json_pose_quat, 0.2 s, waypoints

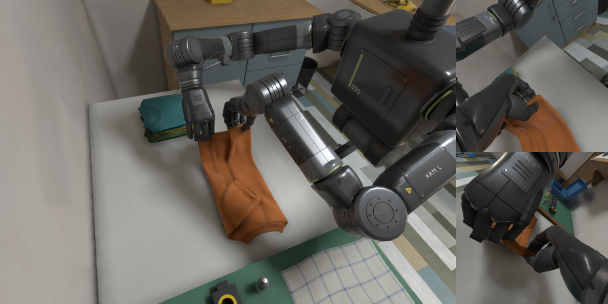R 560 -100 870, 0 4 -100, 1 100 4, 3, tips 17 40 123, 20 58 125, 5 57 125, -12 52 122, -27 54 110. L 443 -93 871, 0 1 -100, 1 100 1, 4, tips 16 -39 123, 21 -58 125, 5 -58 125, -12 -54 122, -27 -54 109. Base. Camera 714 350 1364, -30 -57 -77, -92 38 7
{"right": {"position": [0.560, -0.100, 0.870], "rotation": [0.000, -0.005, -1.000, -0.021], "gripper": 0.003, "thumb": [0.017, 0.040, 0.123], "index": [0.020, 0.058, 0.125], "middle": [0.005, 0.057, 0.125], "ring": [-0.012, 0.052, 0.122], "little": [-0.027, 0.054, 0.110]}, "left": {"position": [0.443, -0.093, 0.871], "rotation": [0.001, 0.003, 1.000, 0.007], "gripper": 0.004, "thumb": [0.016, -0.039, 0.123], "index": [0.021, -0.058, 0.125], "middle": [0.005, -0.058, 0.125], "ring": [-0.012, -0.054, 0.122], "little": [-0.027, -0.054, 0.109]}, "base": [0.000, 0.000, 0.000]}

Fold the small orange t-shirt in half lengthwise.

{"right": {"position": [0.561, -0.087, 0.881], "rotation": [0.000, -0.005, -1.000, -0.016], "gripper": 0.000, "thumb": [0.016, 0.051, 0.119], "index": [0.020, 0.049, 0.122], "middle": [0.005, 0.053, 0.123]}, "left": {"position": [0.444, -0.081, 0.882], "rotation": [0.000, 0.003, 1.000, 0.001], "gripper": 0.000, "thumb": [0.017, -0.051, 0.118], "index": [0.020, -0.049, 0.122], "middle": [0.004, -0.054, 0.123], "ring": [-0.012, -0.053, 0.122]}}
